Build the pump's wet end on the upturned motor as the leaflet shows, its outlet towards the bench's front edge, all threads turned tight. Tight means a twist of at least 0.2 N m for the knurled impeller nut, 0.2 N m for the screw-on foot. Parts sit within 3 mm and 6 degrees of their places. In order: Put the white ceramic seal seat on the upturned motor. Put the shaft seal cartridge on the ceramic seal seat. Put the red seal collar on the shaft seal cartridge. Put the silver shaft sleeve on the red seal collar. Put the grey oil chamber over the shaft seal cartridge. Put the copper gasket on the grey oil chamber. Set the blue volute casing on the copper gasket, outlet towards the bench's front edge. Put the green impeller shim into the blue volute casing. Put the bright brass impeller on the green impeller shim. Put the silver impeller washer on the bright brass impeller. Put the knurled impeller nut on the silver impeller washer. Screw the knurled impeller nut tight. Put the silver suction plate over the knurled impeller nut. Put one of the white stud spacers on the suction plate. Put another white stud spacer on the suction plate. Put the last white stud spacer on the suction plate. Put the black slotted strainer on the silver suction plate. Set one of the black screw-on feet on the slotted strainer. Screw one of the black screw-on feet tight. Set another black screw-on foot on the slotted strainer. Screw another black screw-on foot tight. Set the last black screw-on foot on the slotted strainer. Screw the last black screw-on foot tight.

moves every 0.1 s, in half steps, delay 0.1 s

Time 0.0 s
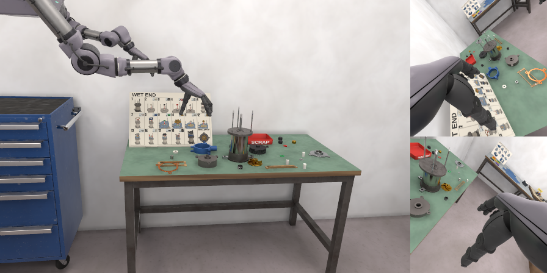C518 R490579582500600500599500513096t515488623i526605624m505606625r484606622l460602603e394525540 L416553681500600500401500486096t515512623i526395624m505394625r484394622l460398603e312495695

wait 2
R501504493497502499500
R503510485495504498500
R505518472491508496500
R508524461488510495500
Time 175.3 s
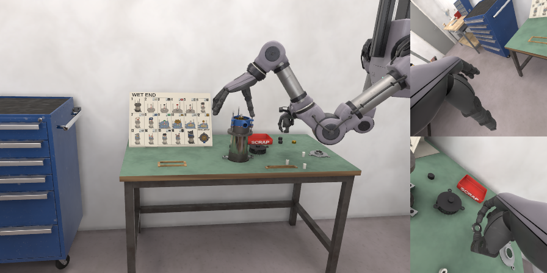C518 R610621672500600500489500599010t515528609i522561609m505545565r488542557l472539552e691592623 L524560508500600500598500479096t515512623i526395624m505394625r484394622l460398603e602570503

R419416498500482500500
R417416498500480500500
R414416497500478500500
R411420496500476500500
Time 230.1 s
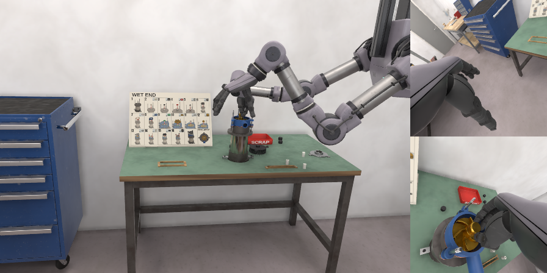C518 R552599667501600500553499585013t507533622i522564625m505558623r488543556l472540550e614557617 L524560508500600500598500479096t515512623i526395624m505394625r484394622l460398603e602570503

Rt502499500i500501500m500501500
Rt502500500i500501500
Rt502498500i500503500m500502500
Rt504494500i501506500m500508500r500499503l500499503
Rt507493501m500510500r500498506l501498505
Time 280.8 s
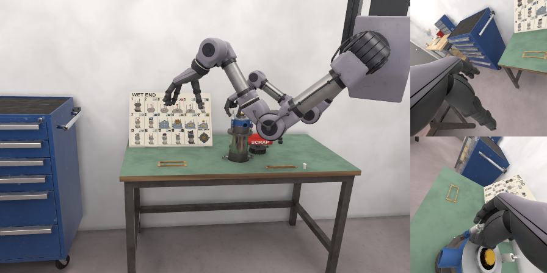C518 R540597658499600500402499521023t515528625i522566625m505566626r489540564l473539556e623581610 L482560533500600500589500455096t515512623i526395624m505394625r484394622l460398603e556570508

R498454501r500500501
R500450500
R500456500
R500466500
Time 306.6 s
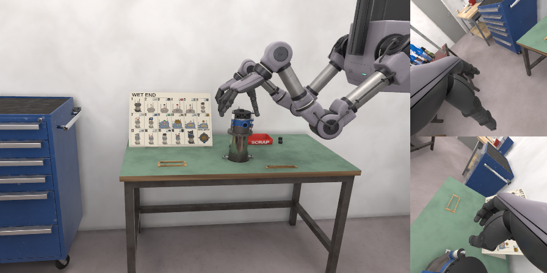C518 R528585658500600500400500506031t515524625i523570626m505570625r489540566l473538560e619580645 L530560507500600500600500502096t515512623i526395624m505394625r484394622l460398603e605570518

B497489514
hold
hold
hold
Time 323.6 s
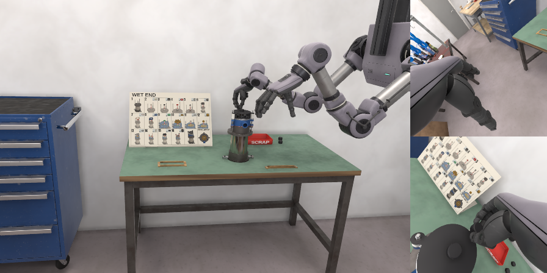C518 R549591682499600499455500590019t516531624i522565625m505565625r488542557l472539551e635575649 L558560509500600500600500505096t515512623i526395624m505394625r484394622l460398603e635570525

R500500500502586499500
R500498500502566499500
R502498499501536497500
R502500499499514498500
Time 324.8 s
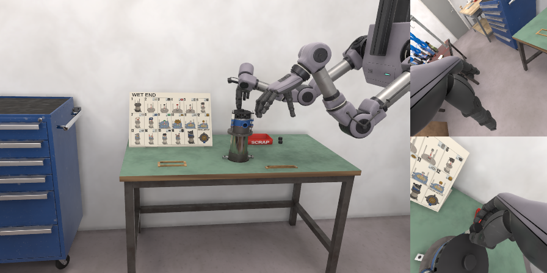C518 R549591682501600500498500600022t516529624i522567625m505566625r488542557l472540551e625567645 L558560509500600500600500505096t515512623i526395624m505394625r484394622l460398603e635570524

R502500499500396500500t500498500i500502500m500503500
R503500501500396500500m500502500
R503500501498396501500t500498500i500501500r500500501l500500501
R501500502498396501500t499498500r500499504l500499504
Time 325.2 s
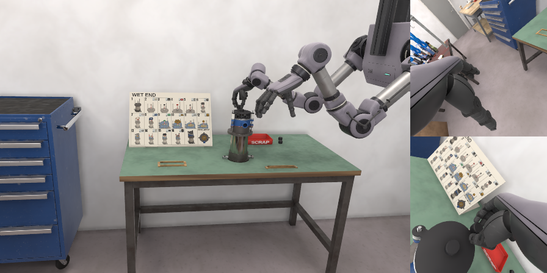C518 R549591682501600501432500574026t516527624i522568625m505569625r488542557l472540551e637577652 L558560509500600500600500505096t515512623i526395624m505394625r484394622l460398603e635570524

R501500502498394501500r500498506
R500498500498396501500r500498506l500499505
R503498501498396501500r500499505l500499504
R503498501497394499500l500499504
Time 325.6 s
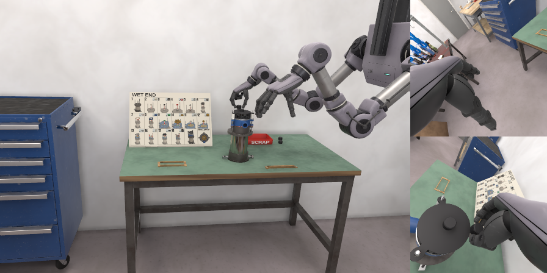C518 R549591682500600502400500507028t515526624i522568625m505569625r489540563l473538556e645578669 L558560509500600500600500505096t515512623i526395624m505394625r484394622l460398603e635570524

R502500504497396499500
R499498503496398500500t500502500i500498500m500498500r500500501
R499498503496394500500t500505500i500495500m500495500
R499498503497400499500m500495500
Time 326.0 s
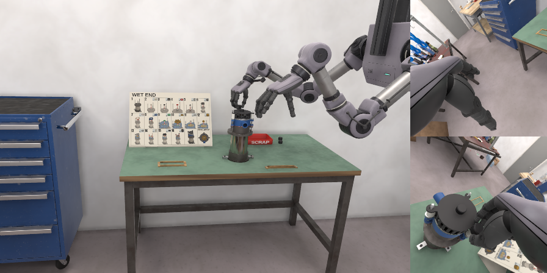C518 R550591682500600501421501439026t515526624i522567625m505568625r489540566l473538559e643570684 L558560509500600500600500505096t515512623i526395624m505394625r484394622l460398603e635570524

R498498501497412499500t500504499i500498499m500498499
R500498500497436499500t500507498i500497499m500497498r500501498l500500498
R502498499499486498500t500511496i500495498m500497498r500500497
R500498500500534500500t500511497l500500497
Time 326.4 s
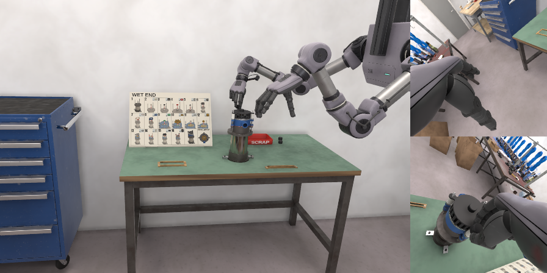C518 R550591683499600500464500407020t516529624i522564625m505565625r489540565l473538558e631559682 L558560509500600500600500505096t515512623i526395624m505394625r484394622l460398603e635570525

R500500500500572500500t500511497m500496499r500500497
R499500498500594500500r500500497l500500498
R499500498500602500500l500500498
R499500498501606502500m500495498r500500497l500500498
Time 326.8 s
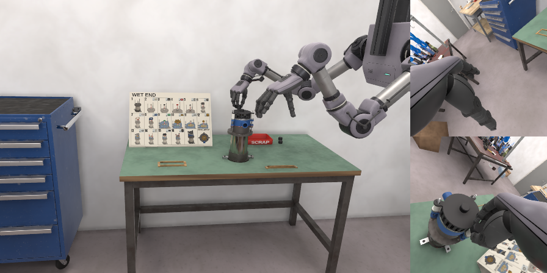C518 R550591682500600500417501444019t515530624i522564625m505565625r489540561l473538555e643569684 L558560509500600500600500505096t515512623i526395624m505394625r484394622l460398603e635570524

R499500498501608502500
R497500499500606500500r500501497l500501498
R497500499500606500500
R498500501500604500500
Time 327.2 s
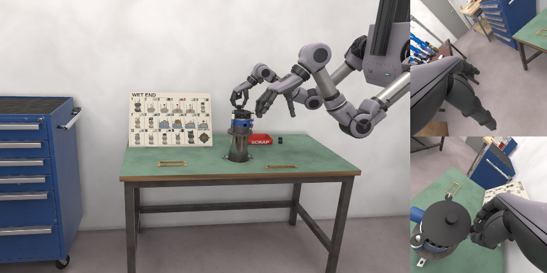C518 R550591682500600500400500508019t514530624i522564625m505565625r488541558l473538553e647577675 L558560509500600500600500505096t515512623i526395624m505394625r484394622l460398603e635570524

R498500501502604499500t502510497r500501499l500501498
R498500501501608497500
R498500501503606496500
R500500500503604496500r500501499l500501499
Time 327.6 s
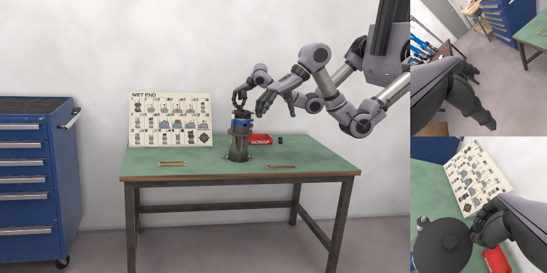C518 R549591682499600499432500573019t515530624i522564625m505565625r488542557l472539551e640579656 L558560509500600500600500505096t515512623i526395624m505394625r484394622l460398603e635570524

R500500500501606497500
R500500500502602499500
R500498500502588499500
R500498500501566497500
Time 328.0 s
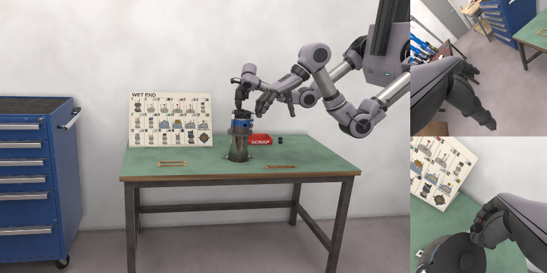C518 R549591682500600500498500600019t516531624i522565625m505565625r488543556l472540551e628570646 L558560509500600500600500505096t515512623i526395624m505394625r484394622l460398603e635570525

R503498501499536498500
R503498501500512500500
R502500499500502500500
hold
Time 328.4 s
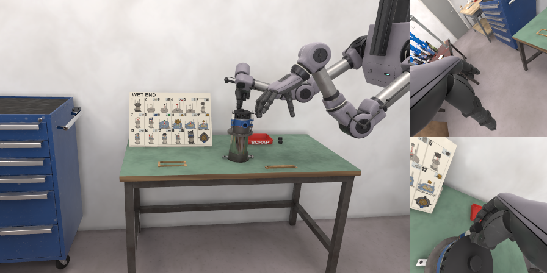C518 R549591682500600500521500598019t516531624i522565625m505565625r488543556l472540551e622563645 L558560509500600500600500505096t515512623i526395624m505394625r484394622l460398603e635570524

hold
R502498499500496500500t500507498i500496499m500497499
R502498499500492500500t500502500i500499500m500499500
R502498499500474500500t500499500i500501500m500501500
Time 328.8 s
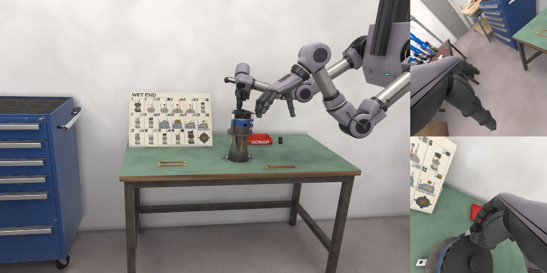C518 R549591682500600501520499598020t516530624i522565625m505565625r488543556l472540551e622563645 L558560509500600500600500505096t515512623i526395624m505394625r484394622l460398603e635570524

R502500499498452501500
R502500499498424501500t500499500i500501500m500501500
R500500500500404500500t500499500m500501500
R502500499500398500500i500501500m500501500
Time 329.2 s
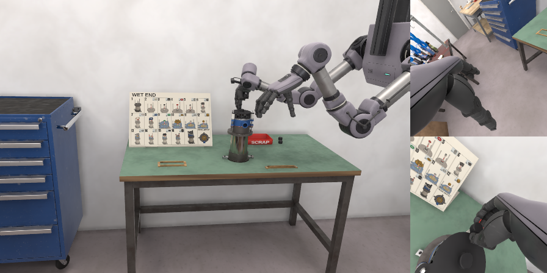C518 R549591682500600500481500598023t516529624i522567625m505566625r488543556l472540551e628570646 L558560509500600500600500505096t515512623i526395624m505394625r484394622l460398603e635570524

R503500501500396500500
R503500501500396500500i500499500
R501500502500394500500t500499500i500499500
R500500500498394501500t499498500i500501500r500498505l500499504
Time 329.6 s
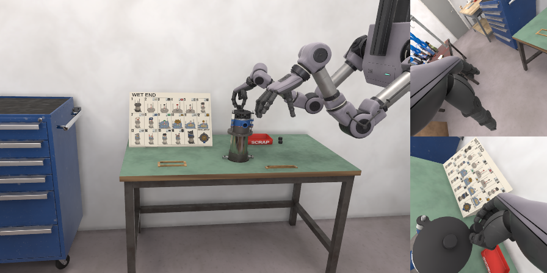C518 R549591682501600501420500560024t516528624i522567625m505567625r488543556l472540551e640578655 L558560509500600500600500505096t515512623i526395624m505394625r484394622l460398603e635570524

R501500502498394501500i500501500r500499505
R503500501498394501500t499498500m500501500r500498506l500499504
R503498501496396500500r500499505l500499504
R501498502496396500500r500499504l500499504
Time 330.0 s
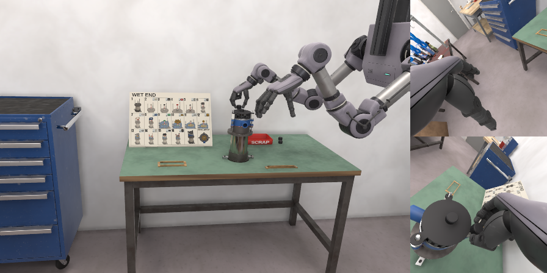C518 R550591682500600502401500489027t515526624i522568625m505568625r489541562l473539555e646577674 L558560509500600500600500505096t515512623i526395624m505394625r484394622l460398603e635570524

R500498504497396499500t500501500i500499500m500499500r500500504l500499504
R499498503497394499500t500504500i500496500m500495500r500500502
R499498503497400499500
R498498501496412500500i500496500m500496500
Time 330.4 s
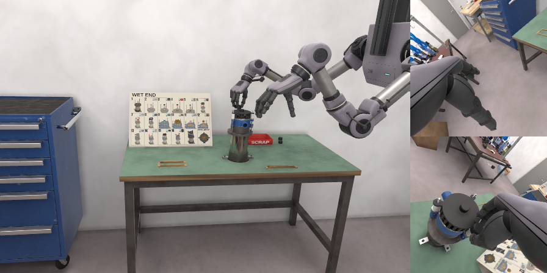C518 R550591682500600501434501425023t515528624i522566625m505566625r489540566l473538559e641567684 L558560509500600500600500505096t515512623i526395624m505394625r484394622l460398603e635570524

R500498500497438499500i500499500m500500499
R502500499499484498500t500506499i500498499m500499499r500500498l500500498
R502500499500532500500t500511497i500496498m500497498r500500497
R502502499500572500500t500509498i500498499m500497499l500500497
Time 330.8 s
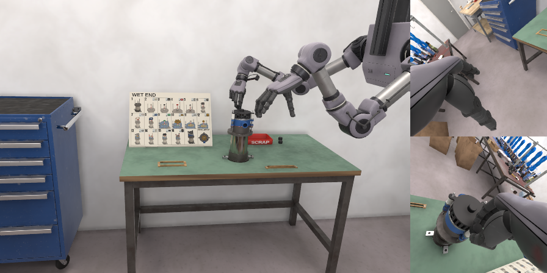C518 R550591682500600500459500409021t515529624i522564625m505565625r489540565l473538558e631559682 L558560509500600500600500505096t515512623i526395624m505394625r484394622l460398603e635570524

R502500499500596500500t501507498i500497499m500496499r500500497
R499500498500604500500t502507498i500496499m500495499r500500497l500500498
R499500498500604500500t502508498i500495499l500500498
R499500498500606500500t502509498m500494498r500500497l500500498
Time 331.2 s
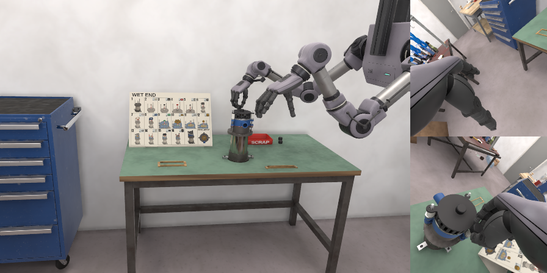C518 R550591682500600500412500453020t515530624i522564625m505565625r489540561l473538556e643569684 L558560509500600500600500505096t515512623i526395624m505394625r484394622l460398603e635570524

R499500498501606502500l500500498
R499500498501606502500r500501497l500501498
R499500498502608499500l500501498
R497500499501608497500
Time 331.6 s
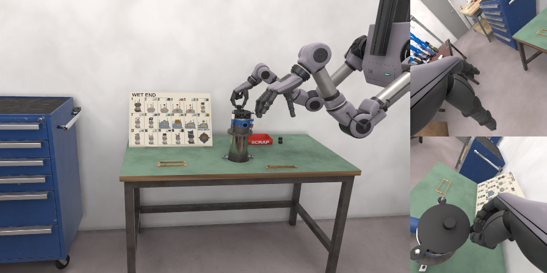C518 R550591682499600499403499525019t515530624i522564625m505564625r488541558l473538553e646578670 L558560509500600500600500505096t515512623i526395624m505394625r484394622l460398603e635570524

R499500498501606497500r500501499l500501498
R500500500504606498500
R500502500504606498500
R499502498501606497500t500509497r500501499l500501500
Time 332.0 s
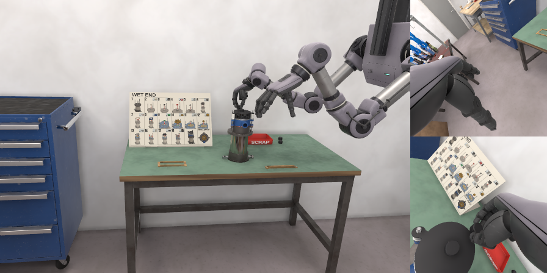C518 R549591682499600499447500585019t516530624i522564625m505564625r488542557l472539551e638577652 L558560509500600500600500505096t515512623i526395624m505394625r484394622l460398603e635570525

R500500500501602497500
R500500500503586496500
R502500499503568496500
R502500499502538499500
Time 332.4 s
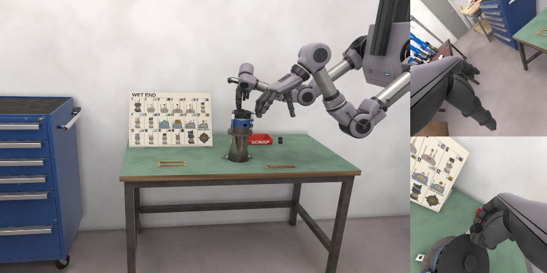C518 R549591682500600500510500599019t515530624i522564625m505564625r488543556l472540551e625567645 L558560509500600500600500505096t515512623i526395624m505394625r484394622l460398603e635570525

R502500499500514500500
Rt501508498i500496499
Rt501507499m500496499
Rt501506499i500497500m500497499
R502500499499498498500t500502500i500499500m500499500
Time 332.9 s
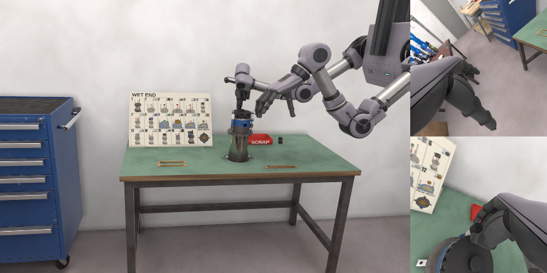C518 R549591682500600501521500598020t515530624i522564625m505564625r488543556l472540551e622563645 L558560509500600500600500505096t515512623i526395624m505394625r484394622l460398603e635570524

R502500499499492498500t500500499i500500499m500500499
R502500499500474500500t500499500i500501500m500501500
R502502499500452500500i500501500
R502500499500426500500t500499500i500501500m500501500
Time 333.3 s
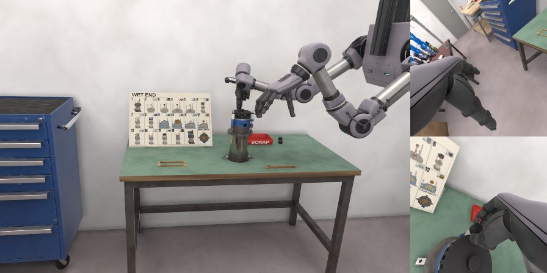C518 R549591682500600500509500600022t515528624i522566625m505565625r488543556l472540551e625567645 L558560509500600500600500505096t515512623i526395624m505394625r484394622l460398603e635570524

R502500499498406501500t500499500i500501500m500502500
R502500499500396500500
R502500499500396500500
R500500500500396500500
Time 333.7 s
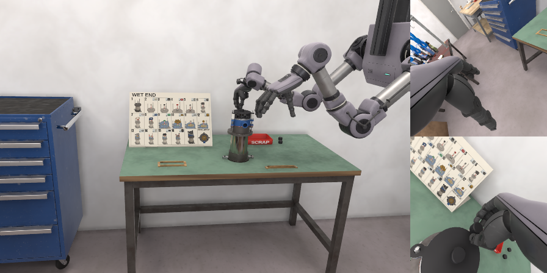C518 R549591682501600501447500585025t515527624i522567625m505567625r488543556l472540551e637577651 L558560509500600500600500505096t515512623i526395624m505394625r484394622l460398603e635570524

R501500502498394501500
R503500501498394501500r500499502l500499501
R501498502498396501500t500499500r500499505l500499504
R501498502498394501500t500498500i500501500m500501500r500499505l501498505
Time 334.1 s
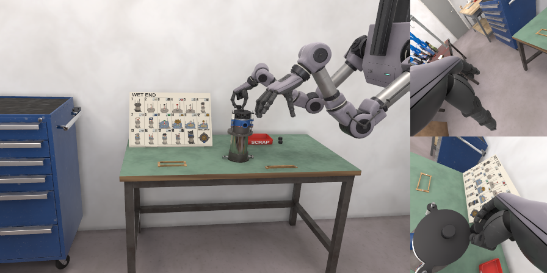C518 R550591682501600501404500526025t515527624i522567625m505568625r488542557l472540552e645578669 L558560509500600500600500505096t515512623i526395624m505394625r484394622l460398603e635570524

R501498502497394499500r500499505l500498505
R502500504497396499500r500499505l500499504
R499500503496396500500t500501500i500498500m500499500r500499505l500499503
R500498504496396500500t500504500i500495500m500495500l500500502
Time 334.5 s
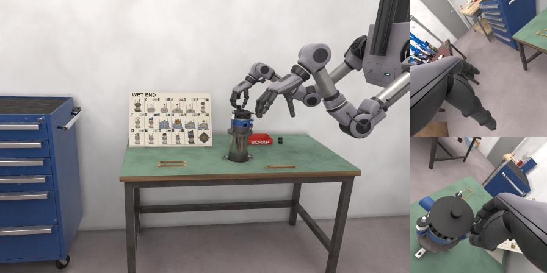C518 R550591682500600502407501462028t515526624i522568625m505568625r489541563l473538557e645573681 L558560509500600500600500505096t515512623i526395624m505394625r484394622l460398603e635570524

R500498504497400499500
R499498503497412499500t500504500m500496500
R500498500497440499500t500501499m500499499
R502498499499484498500t500506499i500497499m500499499r500500498l500500498
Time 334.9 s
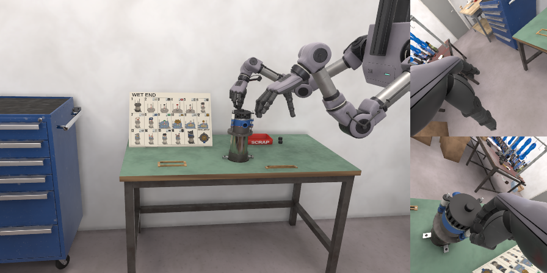C518 R550591683499600500453500412021t516528624i522565626m505565625r489540566l473538559e634561683 L558560509500600500600500505096t515512623i526395624m505394625r484394622l460398603e635570524

R500500500501532497500t500510497i500495498m500497498r500500497
R500500500502572499500l500500497
R500500500500596500500t501507498i500497499r500500497
R501500497499604503500i500496499m500496499r500500497l500500498
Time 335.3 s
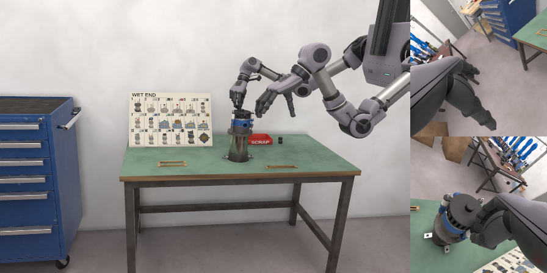C518 R550591682500600501442501419020t515530624i522564625m505565625r489540563l473538557e636563684 L558560509500600500600500505096t515512623i526395624m505394625r484394622l460398603e635570524

R499500498499604503500t501508498i500495499m500495499l500500498
R499500498500604500500t501509498r500500497l500500498
R499500498500604500500i500494499l500501498
R499500498500606500500m500494498r500501497l500501498
